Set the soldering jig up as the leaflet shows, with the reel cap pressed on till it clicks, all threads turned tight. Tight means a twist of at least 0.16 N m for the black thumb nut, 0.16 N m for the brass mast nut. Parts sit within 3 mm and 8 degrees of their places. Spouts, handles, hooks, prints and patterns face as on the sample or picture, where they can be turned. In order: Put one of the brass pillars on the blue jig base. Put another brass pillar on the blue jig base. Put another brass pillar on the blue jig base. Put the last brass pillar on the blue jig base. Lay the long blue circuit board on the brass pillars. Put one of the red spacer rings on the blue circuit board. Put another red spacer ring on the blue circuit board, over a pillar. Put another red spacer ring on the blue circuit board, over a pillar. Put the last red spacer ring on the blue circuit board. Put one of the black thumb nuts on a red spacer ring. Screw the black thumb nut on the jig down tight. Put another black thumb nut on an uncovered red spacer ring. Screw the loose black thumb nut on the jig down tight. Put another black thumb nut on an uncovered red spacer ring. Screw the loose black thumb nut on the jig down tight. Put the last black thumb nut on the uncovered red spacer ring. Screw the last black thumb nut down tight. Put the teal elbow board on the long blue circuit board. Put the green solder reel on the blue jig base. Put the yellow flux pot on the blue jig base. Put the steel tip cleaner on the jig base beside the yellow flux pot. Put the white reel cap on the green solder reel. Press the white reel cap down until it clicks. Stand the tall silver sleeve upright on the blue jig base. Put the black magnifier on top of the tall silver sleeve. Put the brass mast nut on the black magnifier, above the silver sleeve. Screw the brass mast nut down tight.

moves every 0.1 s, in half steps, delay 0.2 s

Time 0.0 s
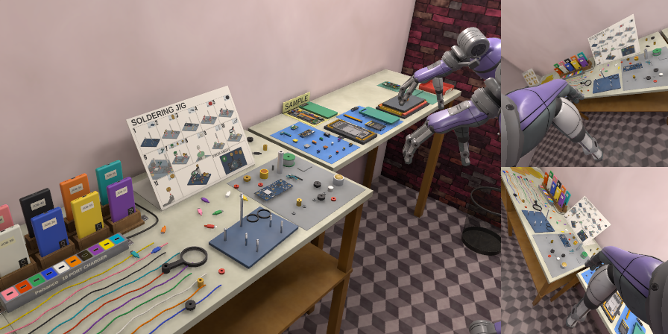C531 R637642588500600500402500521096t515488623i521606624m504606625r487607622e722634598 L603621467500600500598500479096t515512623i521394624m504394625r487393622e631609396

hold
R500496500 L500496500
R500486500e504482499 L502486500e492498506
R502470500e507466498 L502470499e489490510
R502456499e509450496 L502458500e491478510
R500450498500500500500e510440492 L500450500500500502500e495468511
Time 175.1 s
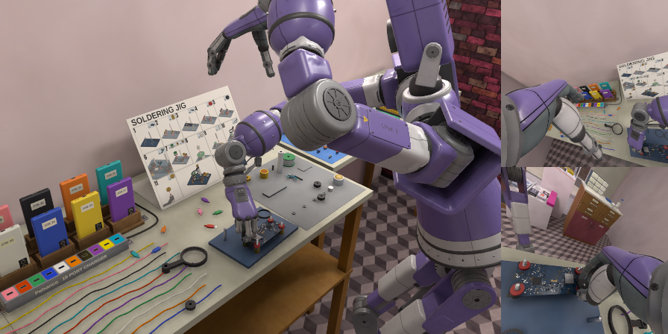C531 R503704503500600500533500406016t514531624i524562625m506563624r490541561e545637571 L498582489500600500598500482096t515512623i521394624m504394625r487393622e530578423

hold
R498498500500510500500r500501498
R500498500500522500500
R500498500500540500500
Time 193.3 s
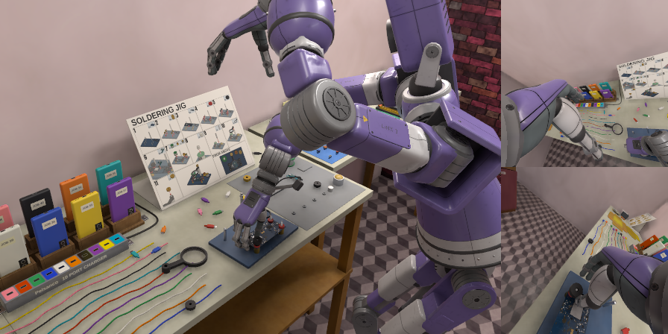C531 R508704494500600501435500424041t512518625i524573625m506573625r490540566e549637581 L498582489500600500598500482096t515512623i521394624m504394625r487393622e530578423

R522500487
R547500526t502509499
R549502545t499505499
R517500533t497499500
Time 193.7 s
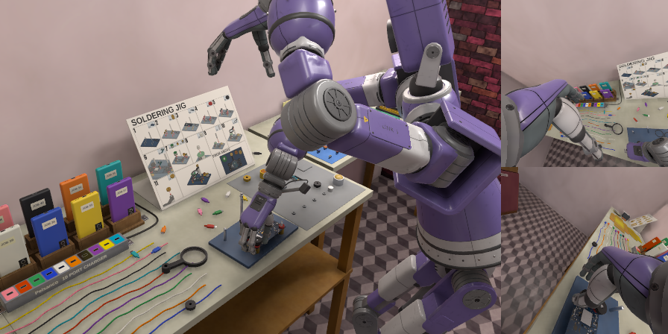C531 R511704491500600500435500424037t519522625i524573625m506573625r490540566e549638579 L498582488500600500598500482096t515512623i521394624m504394625r487393622e530578423

R479500518500498500500t497497500m500499500e496482507
R461502524t497496500m499495499
R464502530m499494499
R475500529t499499500m499495499
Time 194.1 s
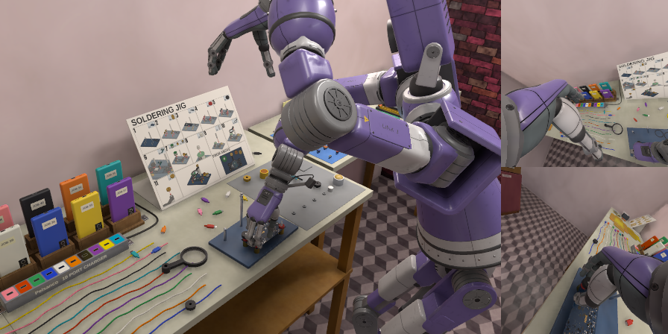C531 R514704498499600500436500423038t516522624i524573625m507577626r490540566e553638586 L499582488500600500598500482096t515512623i521394624m504394625r487393622e530578423

R474502504m500499500
R464502463i499495499
R469500447m500501500
R495498468i500499500
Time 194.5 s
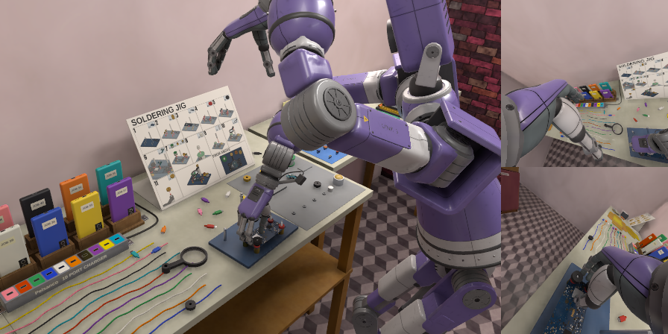C531 R508704500500600500436500424038t515520624i524574625m506572625r490540566e552635586 L499582489500600500598500482096t515512623i521394624m504394625r487393622e530578423

R517500490i500501500
R525500490t503503500
R522500478i500501500
R513500470t505504500
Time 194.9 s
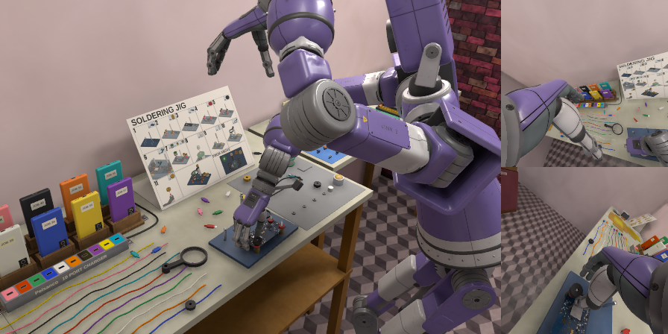C531 R507704494499600500435500424041t512518624i523573625m506573625r490540566e549637581 L499582489500600500598500482096t515512623i521394624m504394625r487393622e530578423

R524500487t505507500e500502500
R550500524t504510499
R549500545t501506499
R515500530t499500500
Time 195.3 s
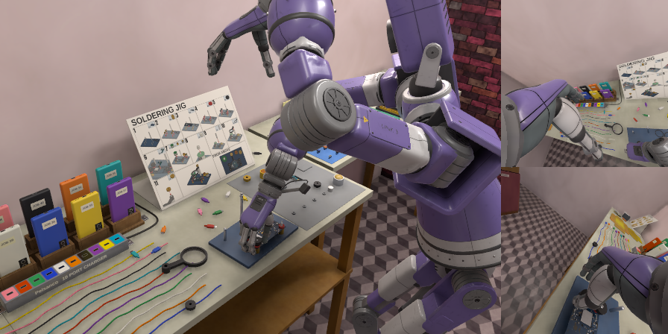C531 R512704492499600500436500423039t517519625i523574625m506573625r490540566e549638579 L498583488500600500598500482096t515512623i521394624m504394625r487393622e530578423

R479500518t498498500
R459502525m499494499
R462500532m499494499
R475500529m500495499
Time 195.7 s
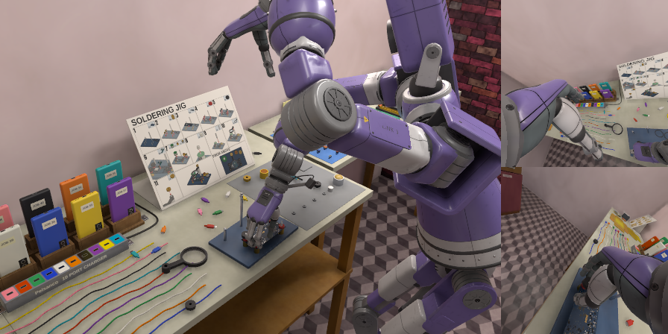C531 R514704498499600500436500423039t516521624i523574625m507577626r490540566e552637586 L499582488500600501598500482096t515512623i521394624m504394625r487393622e530578423

R477502503i500496500m500499500
R464502461m500501500
R469500447i500497500e469500447
R496498466i500499500
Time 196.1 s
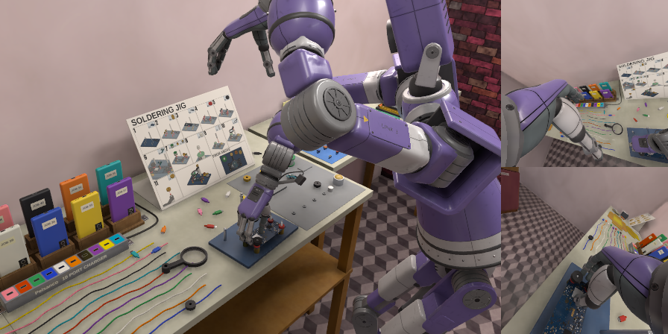C531 R508704500500600500436500424038t515521624i524574625m506572625r490540566e552635586 L499582489500600500598500482096t515512623i521394624m504394625r487393622e530578423

R517498490i500501500
R528500488t502503500i500501500
R524500479t504503500
R513500470t504504500
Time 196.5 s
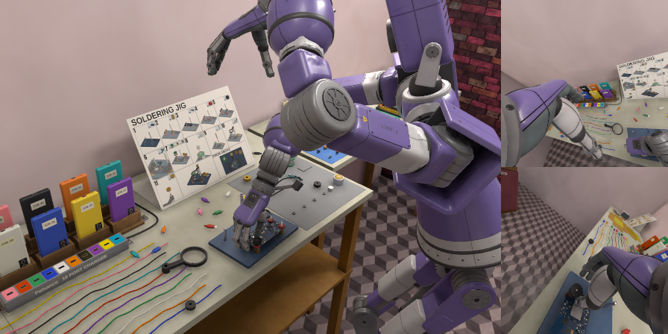C531 R507704495500600500435500424040t512518624i524573625m506573625r490540566e549635580 L498582489500600500598500482096t515512623i521394624m504394625r487393622e530578423

R521500489t505507500
R550500524t503510500
R549500543
R515500532t499500500
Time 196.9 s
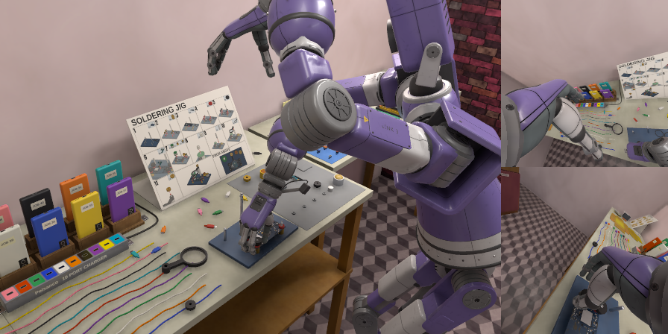C531 R512704492499600500436500424039t516519625i524573625m506573625r490540566e549637579 L498582488500600500598500482096t515512623i521394624m504394625r487393622e530578423

R479500520t498498500
R461502526t498497500m500494499e493478504
R462502530
R475500529m500495499
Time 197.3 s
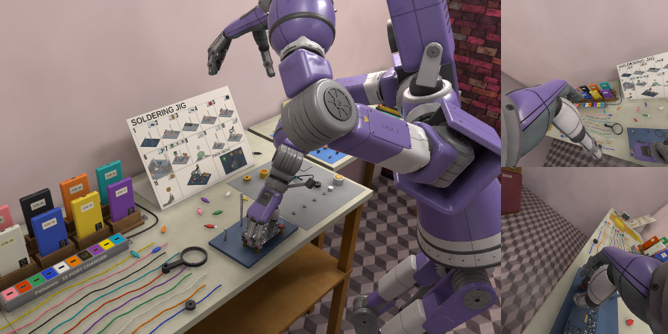C531 R514704498499600500436500423039t516521625i524573625m506577626r490540566e553638586 L499582488500600501598500482096t515512623i521394624m504394625r487393622e530578423

R488500507m500499500
R500500473i499495500m500501501
R505500460
R504500474m500501500
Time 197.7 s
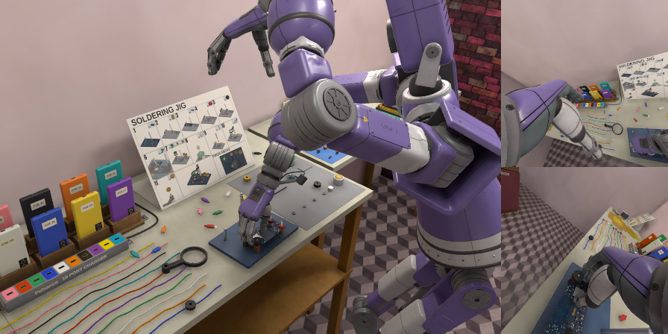C531 R509704501499600500436500424039t515520625i524575626m507572625r490540566e552634587 L499582489500600500598500482096t515512623i521394624m504394625r487393622e530578423

Ri500500499
Ri500501500
hold
R489500495
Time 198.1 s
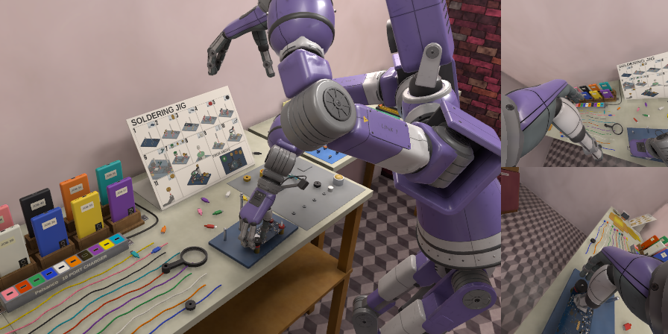C531 R510704496500600500435500424038t515520625i523572625m507573625r490540566e550636583 L499582489500600500598500482096t515512623i521394624m504394625r487393622e530578423

R466502488
R464500487
R491500494500502500500
R517500496t501504500
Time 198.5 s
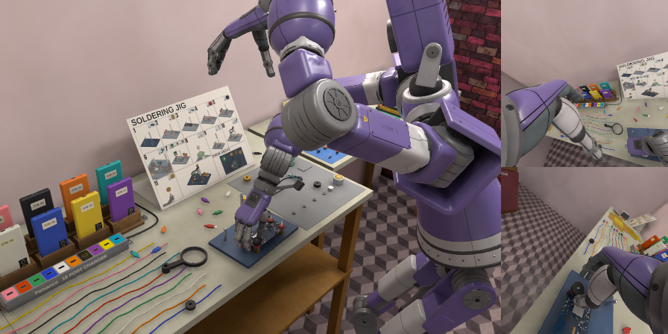C531 R506704495500600500436500424041t515517625i524573626m507573625r490540566e549636581 L499582489500600500598500482096t515512623i521394624m504394625r487393622e530578423

R527500490t502505499
R522500478t504505499
R511500470e492502482
R522498487t505508499
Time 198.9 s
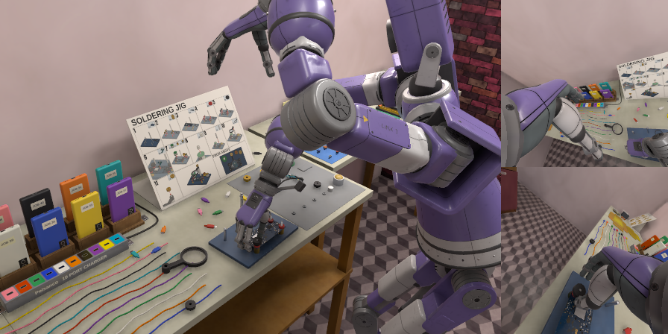C531 R508704494500600500435500424042t512517625i524573626m507573625r490540566e549637581 L499582489500600500598500482096t515512623i521394624m504394625r487393622e530578423

R547498526t503510499
R551502545t500507500
R517502533t498499501
R479500518
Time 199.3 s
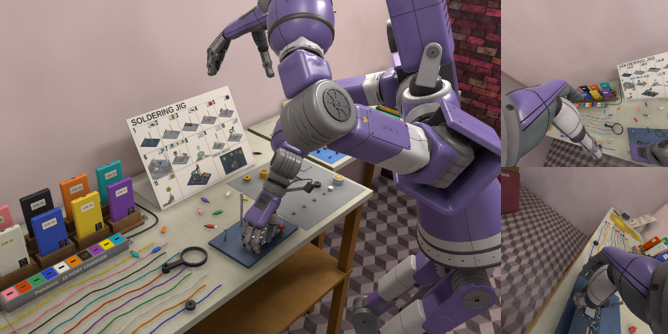C531 R515704495500600500435500424035t517523624i524573626m507574625r490540566e550637582 L498583488500600501598500482096t515512623i521394624m504394625r487393622e530578423

R461502524500500498500t498497500m499494499
R462502532t499498500m499493499
R475500529
R488500507m500499500
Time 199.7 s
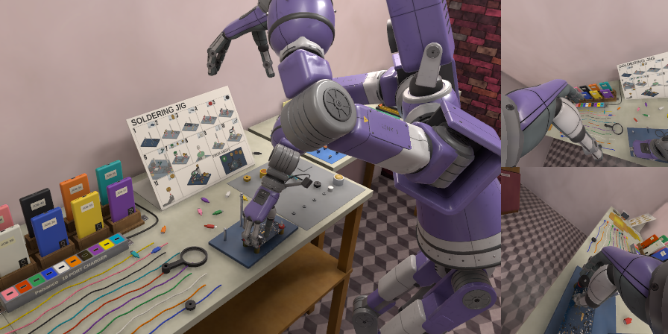C531 R511704500500600500435500424039t515521624i524576626m506573625r490540566e552636586 L498582488500600500598500482096t515512623i521394624m504394625r487393622e530578423

R500500473i499495499m500501500
R505500460i500495499e482506471
Rm500501500
R501500494i501500500
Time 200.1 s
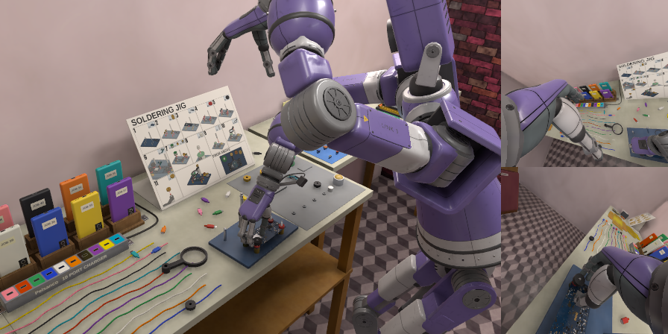C531 R510704498500600500435500424037t515521625i523573625m506572625r490540566e552636585 L499582489500600500598500482096t515512623i521394624m504394625r487393622e530578423

Ri500501500
hold
R500500498500492500500t500502500i499500500
R500500498500476500500t501509498i500496499m500496499r500500499
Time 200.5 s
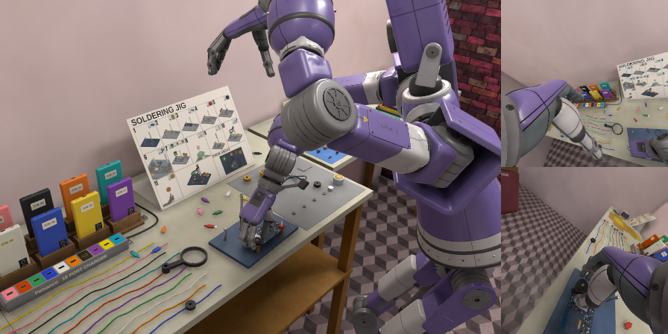C531 R510704496500600500435500424038t515520625i524573625m506573625r490540566e550636583 L499582489500600500598500482096t515512623i521394624m504394625r487393622e530578423

R500500498500458500500t500503500i500499500m500498500r500500501
R500502500500446500500t500506499i500498500m500497499r499500500
R500500502500438500500t500498501i500501501m500500501r500500501
R498500501500436500500t500504499i500498500m500498500r500500499
